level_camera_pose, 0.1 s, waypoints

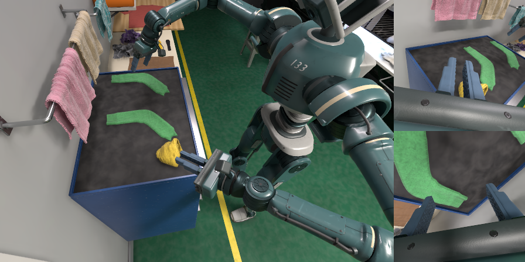R -235 533 786, -43 90 -4, -42 -23 -88, 80. L -20 467 272, -84 17 52, 52 -1 85, 13. Base. Camera 1639, 3 79 62, 100 -4 0
R441633446457590496458477412080 L495617318416517552552499585013 B500500500

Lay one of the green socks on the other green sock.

R438635452454589496472481406080 L495617318416517551552500585013 B499499499
